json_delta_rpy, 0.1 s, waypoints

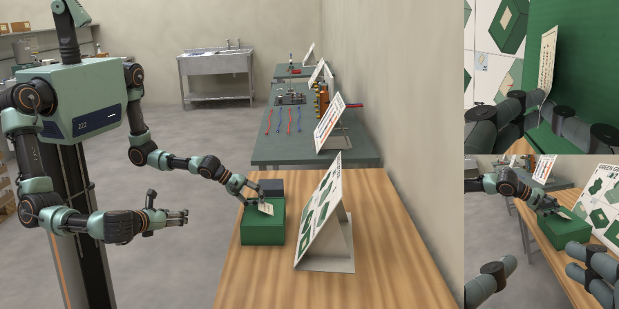R 504 -133 1040, 0 95 -31, 100 0 -1, 46, tips 0 -32 146, 12 31 147, -12 31 147. L 564 321 889, 75 26 -61, -54 -29 -79, 0, tips 0 6 144, 12 -4 146, -12 -5 146. Base. Camera 1229 -1038 1599, -47 82 -32, 88 47 -7

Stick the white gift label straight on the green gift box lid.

{"right": {"position": {"x": -0.1, "y": -0.5, "z": -0.1}, "rotation": {"roll": -0.4, "pitch": -0.1, "yaw": -0.1}, "grip": 0.36, "thumb": {"thumb_x": 0.0, "thumb_y": 0.1, "thumb_z": -0.2}, "index": {"index_x": 0.0, "index_y": 0.1, "index_z": -0.1}, "middle": {"middle_x": 0.0, "middle_y": -0.4, "middle_z": 0.3}}, "left": {"position": {"x": -1.1, "y": -1.4, "z": -1.6}, "rotation": {"roll": -1.2, "pitch": 4.0, "yaw": -1.5}, "thumb": {"thumb_x": 0.0, "thumb_y": -23.7, "thumb_z": -14.1}, "index": {"index_x": 0.0, "index_y": 18.5, "index_z": -10.2}, "middle": {"middle_x": 0.0, "middle_y": 19.7, "middle_z": -11.7}}, "base": {"forward": -0.2, "left": 0.0, "turn_left": 0.0}}
